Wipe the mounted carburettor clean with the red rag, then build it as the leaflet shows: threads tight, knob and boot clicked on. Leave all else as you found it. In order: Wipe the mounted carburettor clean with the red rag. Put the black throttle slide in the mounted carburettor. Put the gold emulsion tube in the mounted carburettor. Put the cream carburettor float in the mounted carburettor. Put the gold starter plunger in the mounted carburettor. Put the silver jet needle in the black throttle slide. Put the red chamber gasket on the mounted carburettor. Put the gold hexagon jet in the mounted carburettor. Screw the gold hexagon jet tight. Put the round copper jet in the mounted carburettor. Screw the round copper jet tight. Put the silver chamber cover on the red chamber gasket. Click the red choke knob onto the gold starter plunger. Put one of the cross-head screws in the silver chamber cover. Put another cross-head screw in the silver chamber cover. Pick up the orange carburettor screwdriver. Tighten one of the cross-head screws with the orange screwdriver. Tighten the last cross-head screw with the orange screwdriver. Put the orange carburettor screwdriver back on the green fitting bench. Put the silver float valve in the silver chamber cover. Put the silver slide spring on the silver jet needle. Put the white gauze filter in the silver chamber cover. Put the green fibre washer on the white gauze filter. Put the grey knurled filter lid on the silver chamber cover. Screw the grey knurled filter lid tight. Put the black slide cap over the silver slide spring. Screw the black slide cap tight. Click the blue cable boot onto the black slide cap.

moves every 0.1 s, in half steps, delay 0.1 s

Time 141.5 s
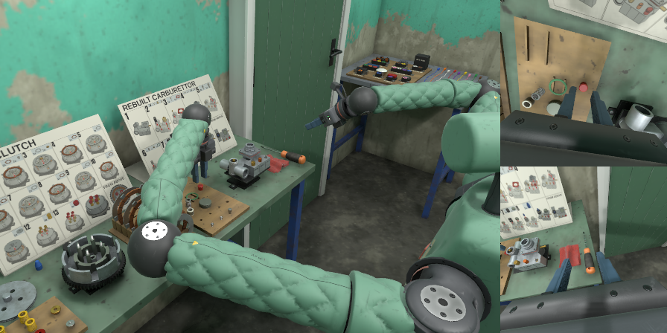C531 R557655579438562548561500579048e711629591 L463685532500600500561500579028e458645406

hold
hold
hold
L499514496e502508510
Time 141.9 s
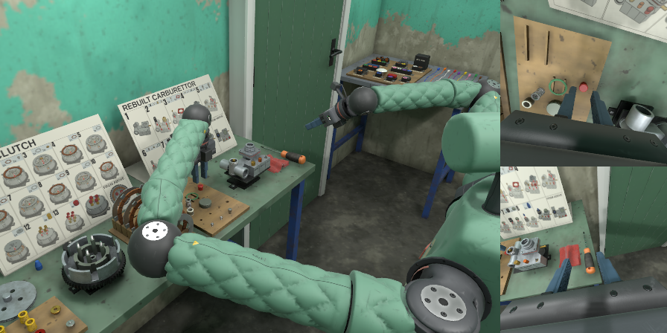C531 R556655579438562548561500579048e710629591 L463684531500600500561500579028e458645406

L499530496e501512504
L499534496e501518506
L500526498e501520508
L502514498e502516510
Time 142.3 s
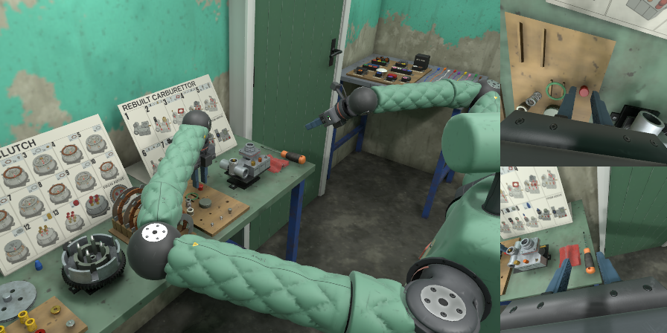C531 R557655579438562548561500579048e710629591 L462691531500600500561500579028e457647405

L502502498e502510512
hold
hold
L500498498500500500472
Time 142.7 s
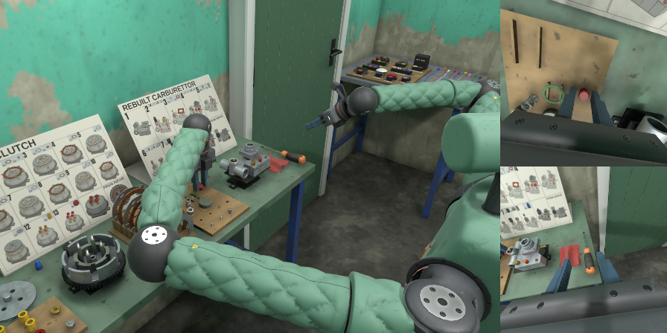C531 R557655579438562548561500579048e710629591 L463692531500600500561500579028e457648405

hold
hold
hold
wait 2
L501490496
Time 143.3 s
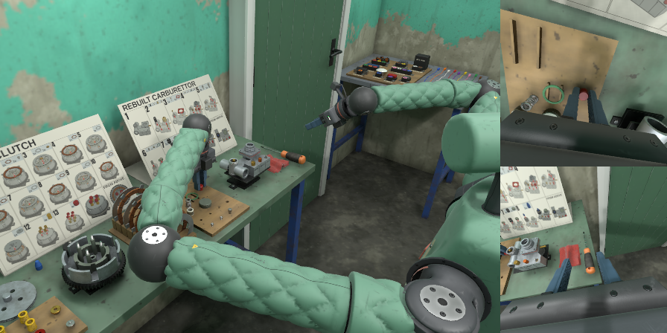C531 R557655579438562548561500579048e710629591 L463692531500600500561500579017e457648405

L502478498
L504458499
L508440501
L526428510
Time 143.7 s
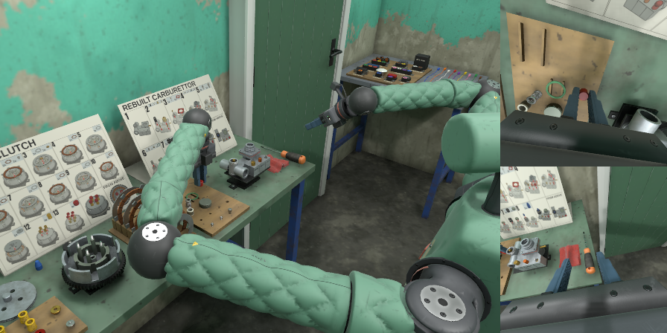C531 R556655579438562548561500579048e710629591 L463685532500600500561500579017e458644406

L548422520
L570440530
L584454536
L590466539
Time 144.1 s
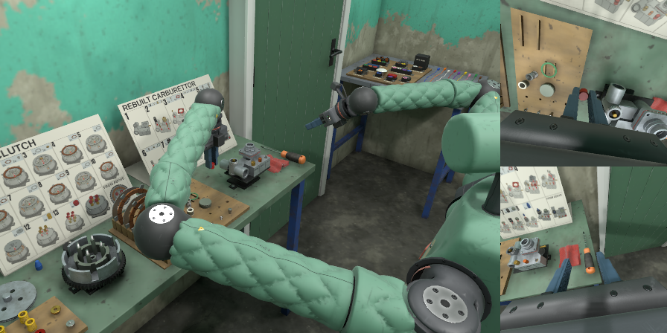C531 R557655579438562548561500579048e710629591 L477672538500600500561500579017e461637414

L590468539
L588468537
L590468539
L590470539
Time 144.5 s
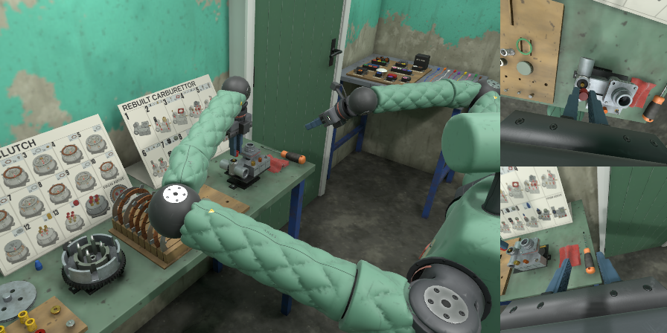C531 R556655579438562548561500579048e710629591 L496665547500600500561500579017e467633427

L590474539e538480568
L586490538e535492561
L574512530
L546536518
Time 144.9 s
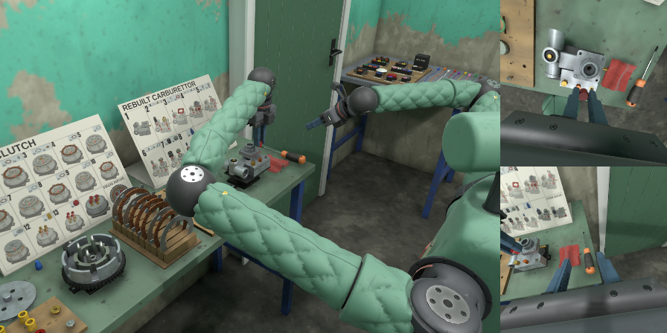C531 R557655579438562548561500579048e710629591 L515664556500600500561500579017e474631438

L517540505
L502526498
L499506496
hold
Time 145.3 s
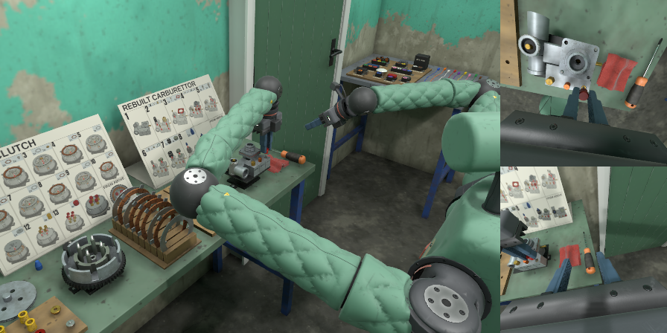C531 R556655579438562548561500579048e710628591 L517670557500600500561500579017e474634440

hold
L502498498
L500504498
L499508496
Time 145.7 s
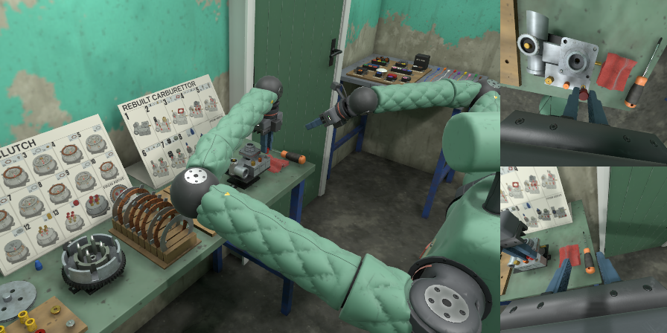C531 R557655579438562548561500579048e710628591 L517671557500600500561500579017e474634440

L501508496
L502506498
L502508498
L500508498
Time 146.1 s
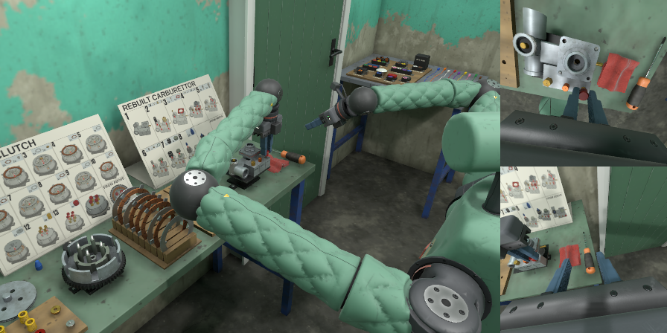C531 R557655579438562548561500579048e710628591 L517673557500600500561500579017e473635440

L500508498
L499504496
L501500496
hold
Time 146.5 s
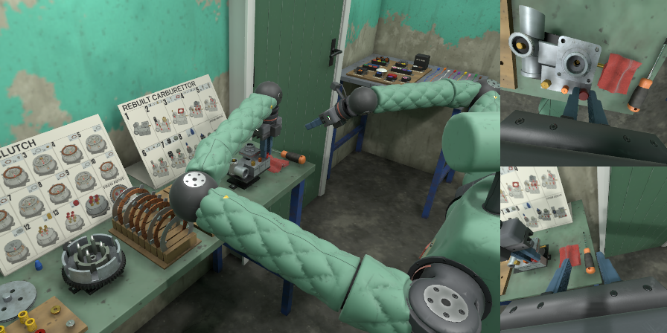C531 R557655579438562548561500579048e710628591 L517675557500600500561500579017e473636439

L502500498
hold
L502502498
L502504498
L502508498
L502512498
L502516498500500500500
L500520498
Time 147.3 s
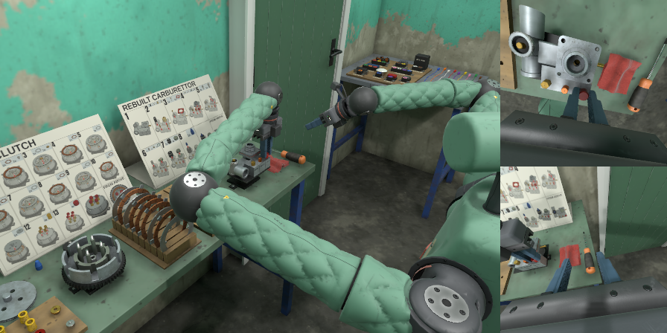C531 R557655579438562548561500579048e710628591 L517675557500600500561500579017e473636440

L500522498
hold
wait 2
L502514498
L502506498
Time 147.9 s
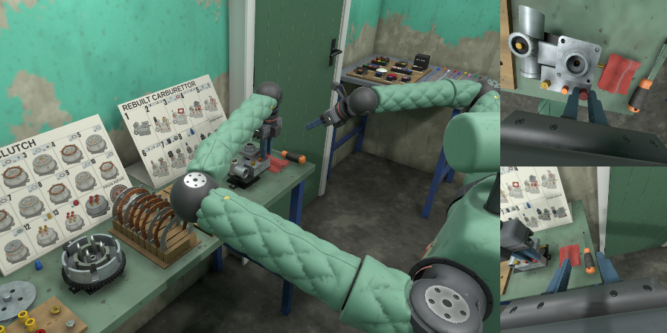C531 R557655579438562548561500579048e710629591 L517675557500600500561500579017e473637440

L502500498
L502494498
L502492498
hold
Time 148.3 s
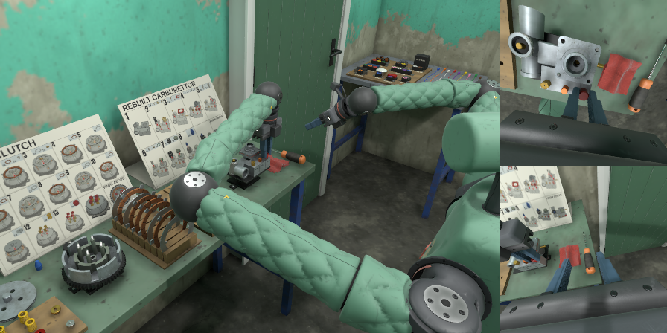C531 R556655579438562548561500579048e710629591 L517675557500600500561500579017e473636440

hold
hold
L501496496
hold
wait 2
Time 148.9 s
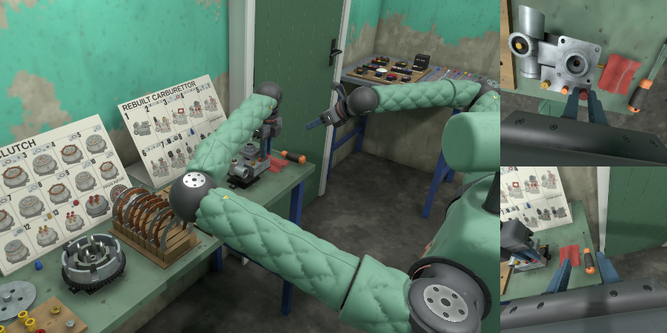C531 R557655579438562548561500579048e710628591 L517675557500600500561500579017e473636439

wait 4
L499496496500500500510
L499496496500500500508
hold
hold
L502498498
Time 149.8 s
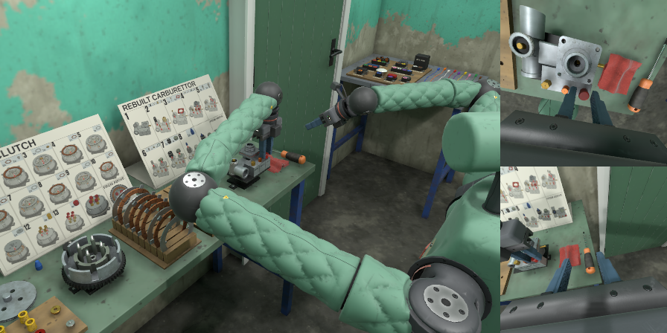C531 R557655579438562548561500579048e710628591 L517675557500600500561500579025e473636439

hold
hold
L500494498
L500482498
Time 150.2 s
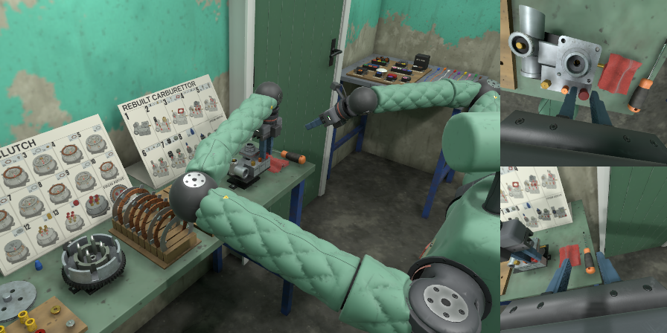C531 R557655579438562548561500579048e710628591 L517675557500600500561500579025e473636439

L501470496500498500496
L496472489500492500500
L488480480500484500500
L478490469500476500500
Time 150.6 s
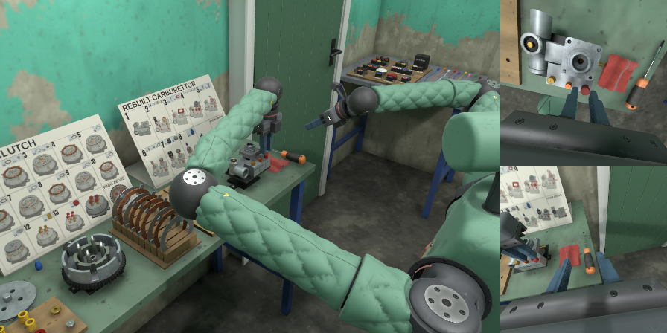C531 R557655579438562548561500579048e710628591 L516670555500600500556500583021e473634438

L476498466500470500500
L481510473500478500500
L493522485
L499526496500498500500
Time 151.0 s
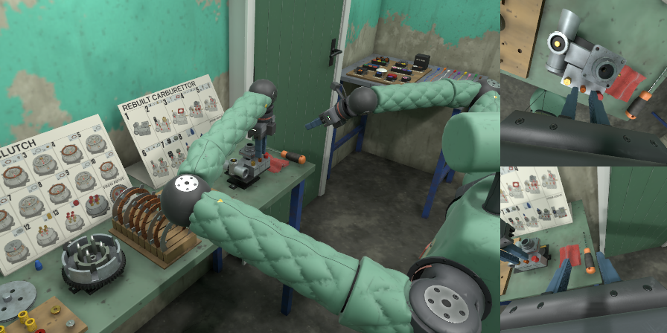C531 R556655579438562548561500579048e710629591 L512672550500600500543500590021e469635433

L500524498
L500514498
hold
L501496496
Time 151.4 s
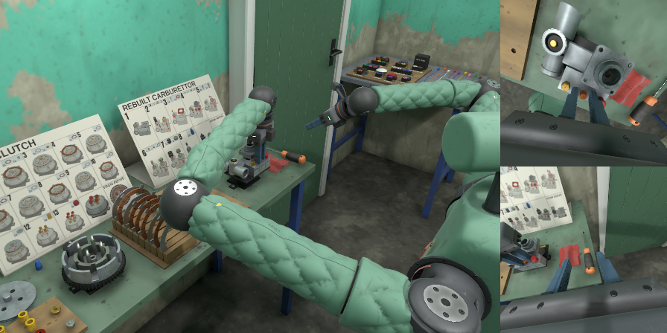C531 R556655579438562548561500579048e710629591 L512676551500600500543500590021e469637432

L501496496500500500479
hold
hold
hold
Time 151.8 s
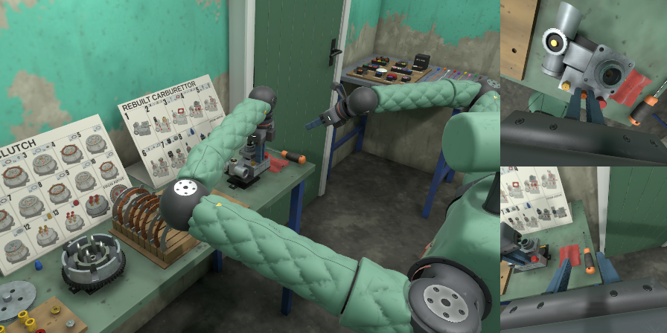C531 R557655579438562548561500579048e710629591 L512676550500600500543500590011e469637432

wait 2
L500498498502522500500
L500498498502546500500
L502496498500560500500
L501496496500564500500
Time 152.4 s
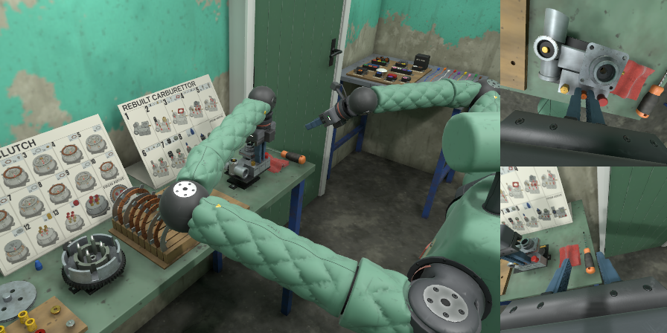C531 R556655579438562548561500579048e710629591 L512676550500600500566500575011e469638432

L501496496500566500500
L500498498500562500500
L500498498500538500500
hold
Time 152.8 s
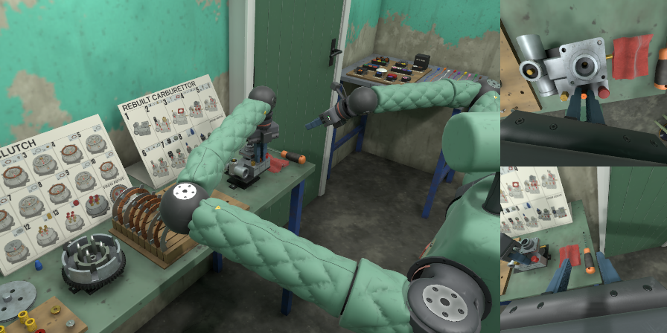C531 R557655579438562548561500579048e710629591 L512676550500600500590500543011e469640433

hold
hold
L500498498500500502510
L500498498500500502509
hold
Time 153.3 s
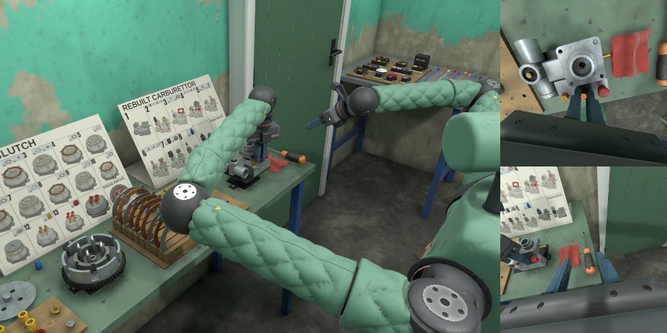C531 R557655579438562548561500579048e710629591 L512676550500600500591500542011e469640433

hold
hold
hold
hold
L501496496
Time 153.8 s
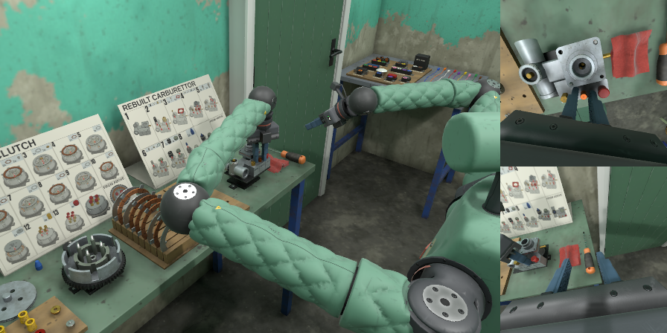C531 R556655579438562548561500579048e710629591 L512676551500600500591501542020e469640433

hold
hold
hold
L500478498
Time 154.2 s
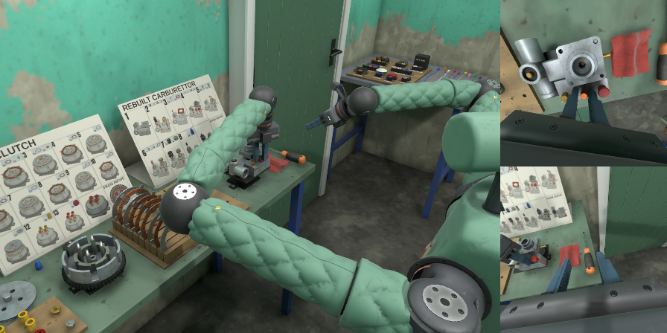C531 R557655579438562548561500579048e710629591 L512676550499600500591501542020e469640433

L499456496
L495436485
L489434470502496498500
L478460453502476498500e486482466
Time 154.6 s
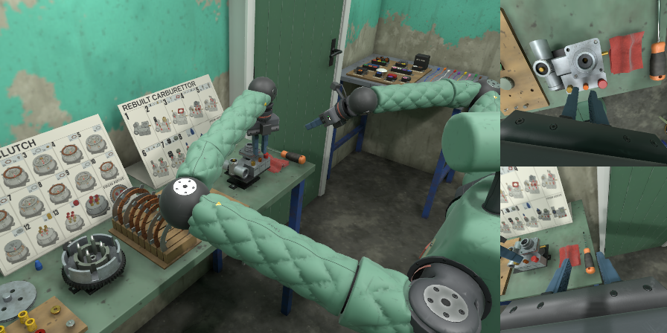C531 R557655579438562548561500579048e710629591 L510665547500600500590500543020e468634430

L471494440500454500500
L462518425500446500500
L459528418500446500500
L459532416500446500500
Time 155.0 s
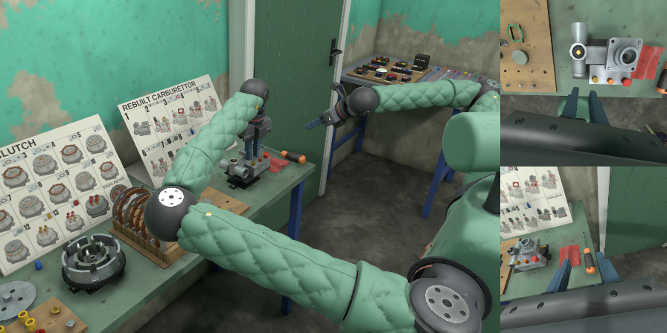C531 R556655579438562548561500579048e710629591 L503667532500600501568500573020e462634414

L461532416500448498500
L458532414500448498500
L456530414498448500500
L458530414498448500500e484514420
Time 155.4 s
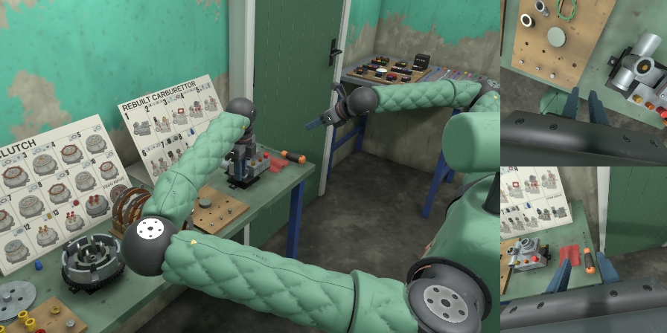C531 R557655579438562548561500579048e710629591 L494675514500600500535500594020e456639395

L458532414500446500500e484518411
L459530416500448500500e487522415
L459530420500452500500e492520422
L471532442500464500500e497518446
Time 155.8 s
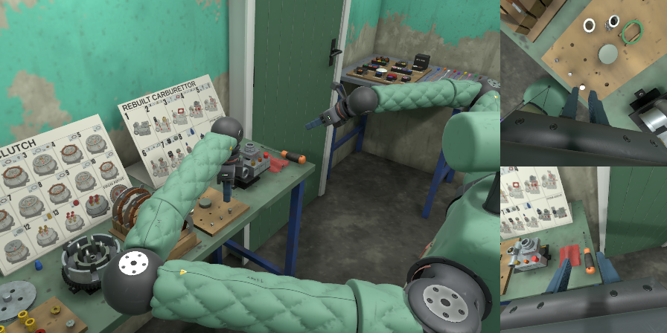C531 R556655579438562548561500579048e710629591 L485682496500600500496500600020e454642375

L484526468500480500500
L494512487
hold
hold
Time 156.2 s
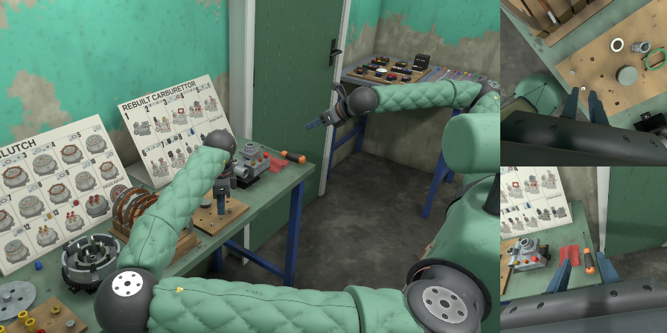C531 R557655579438562548561500579048e711629591 L482686492500600500487500599020e453643370

L502496498
hold
hold
L502512498
L502526498
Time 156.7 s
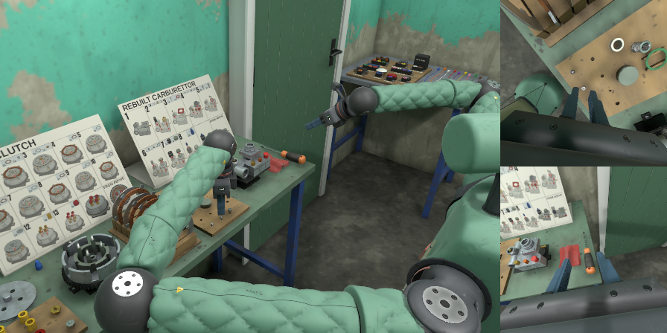C531 R556655579438562548561500579048e710629591 L483687492499600500487500599020e453644370

L502530498
L500524498
L500514498
hold
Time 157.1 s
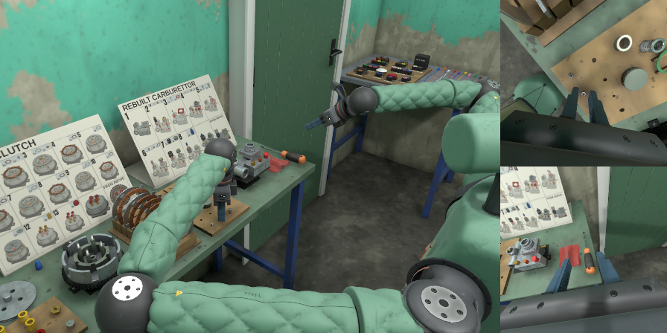C531 R556655579438562548561500579048e710629591 L483693492500600500487500599020e453647370

hold
L502496498500500500481
hold
hold
hold
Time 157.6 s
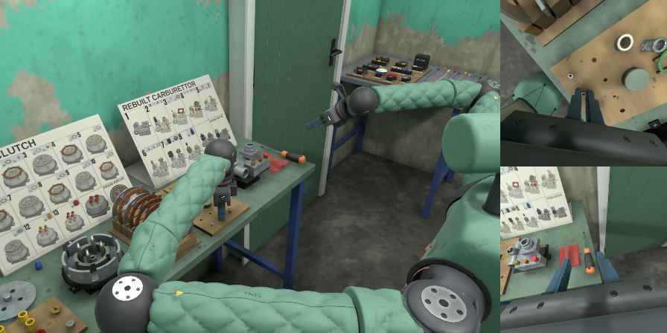C531 R557655579438562548561500579048e710629591 L483693492500600500487500599008e453647370

hold
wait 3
R496518501508500511500 L500486498
R493542505518500521500 L500470500
R493560507523500528500 L504458511
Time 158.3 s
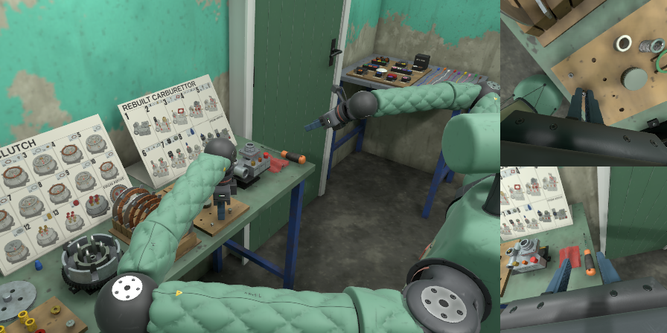C531 R556660580433554552561500579048e712633591 L483690493500600500487500599008e453646370

R491564506526500534500 L506450523
R491566504528500534500 L509454541
R491564504528500534500e486538513 L511462561
R491560504526498532500e478530512 L514468577
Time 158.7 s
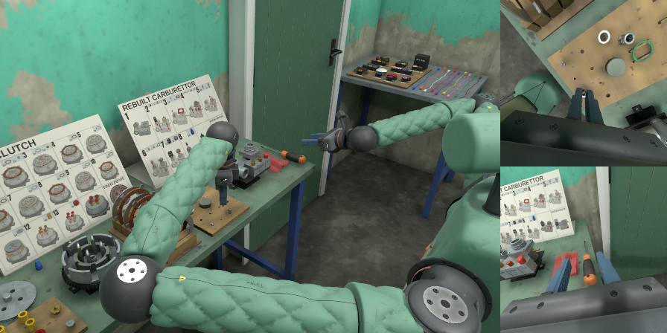C531 R554675581424525560562500579048e712644593 L484681502500600500487500599008e454641381

R494546501521498527500e473528511 L517468584
R498530498516500520500 L520466588
R500510498 L518462588e523476597
L518462592
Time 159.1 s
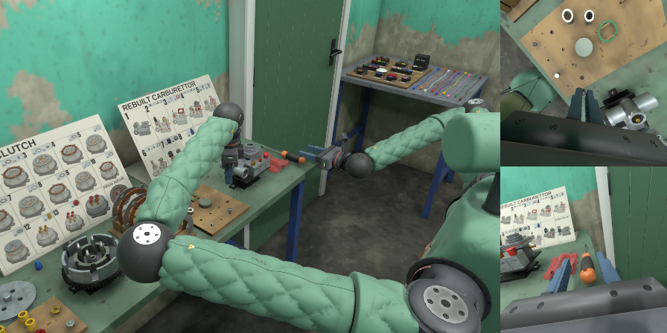C531 R552683582421507561561500579048e709648594 L488674522500600499487500599008e458636400

L520462592
R500496498 L518464590
L516464589
L518464592
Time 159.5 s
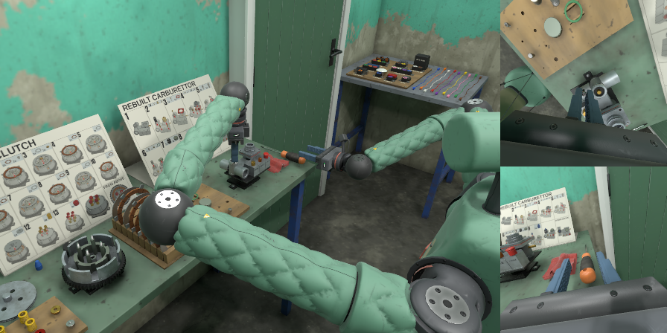C531 R552683582421507561561500579048e709648594 L492667542500600500487500599008e465631420

L520466592
L516480580
L510510547
L503526520
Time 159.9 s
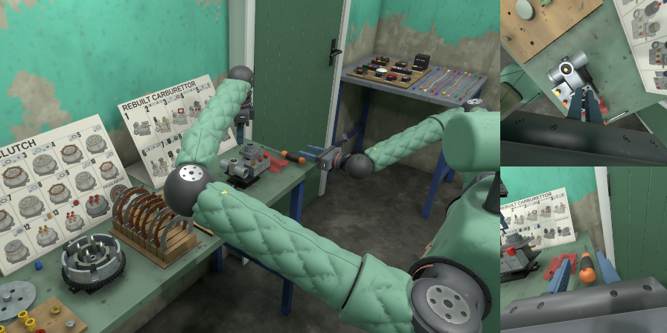C531 R553683582421507561561500579048e709648594 L495664559500600500487500599008e473629436

L498516502
hold
hold
hold
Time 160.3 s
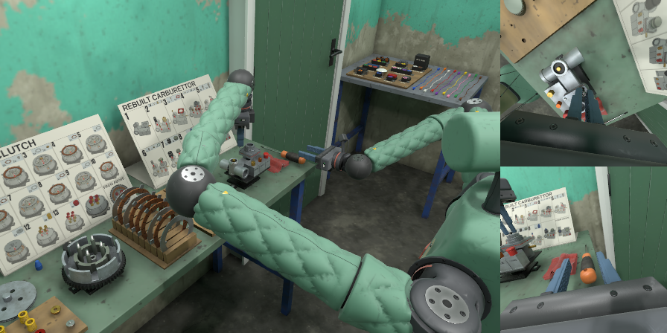C531 R552682582421507561561500579048e709648594 L495666560500600500487500599008e473630437

hold
L499498496
L499502496
L499506496
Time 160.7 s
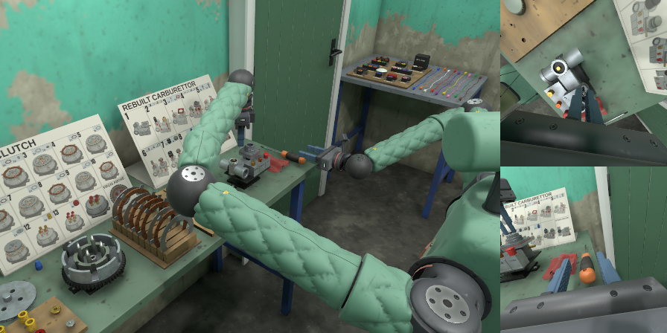C531 R553682582421507561561500579048e709648594 L495667560500600500487500599008e472631436

L502508498
L502508498
L502508498
L499506496
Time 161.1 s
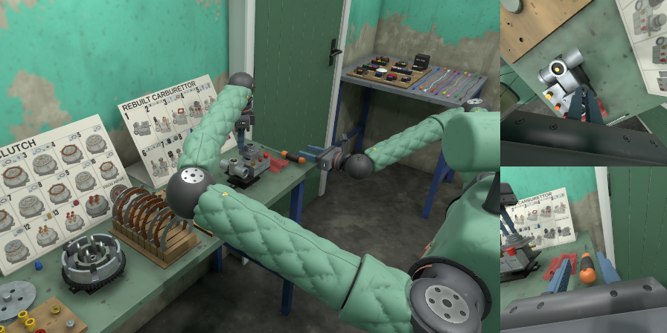C531 R552682582421507561561500579048e709648594 L495669560500600500487500599008e472632436

L499506496
L502506498
L502504498
hold
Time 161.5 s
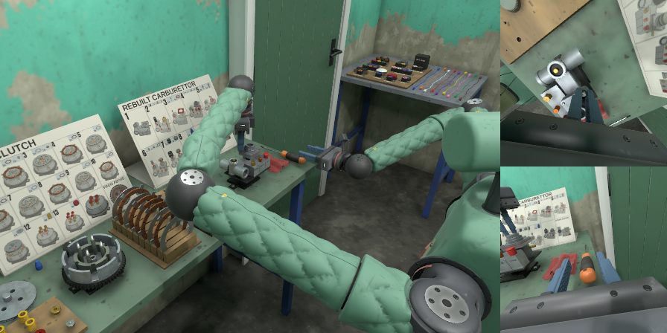C531 R552682582421507561561500579048e709648594 L495671560499600500487500599008e472633436

hold
L500496498500500500510
L500496498500500500507
hold
hold
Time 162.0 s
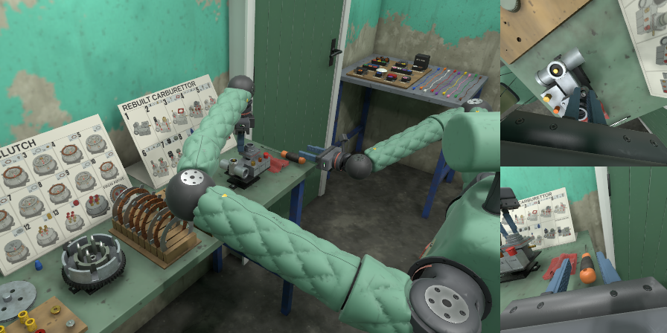C531 R552682582421507561561500579048e709648594 L495671560500600500487500599018e472633436

hold
hold
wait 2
L501480496
L501460496
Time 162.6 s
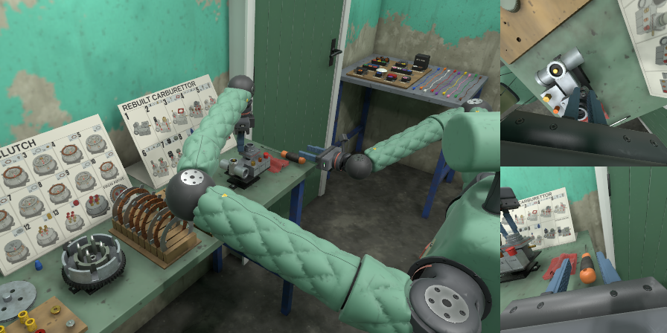C531 R552683582421507561561500579048e709648594 L495670560500600500487500599015e472632436

L500438486
L495432470
L486456442
L479492418500500498503e466506435
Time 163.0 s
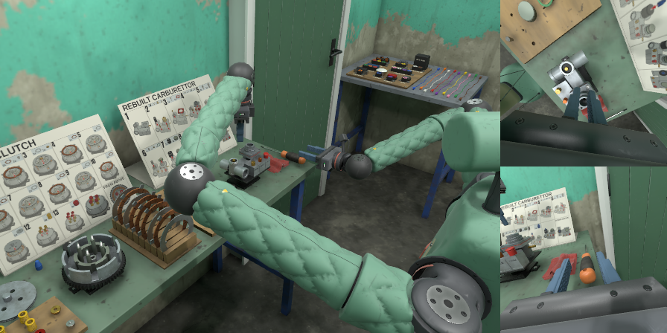C531 R553682582421507561561500579048e709648594 L494658554499600500487500599015e470627431

L475518405e460518424
L477528407500500500500
L480532410
L480534408
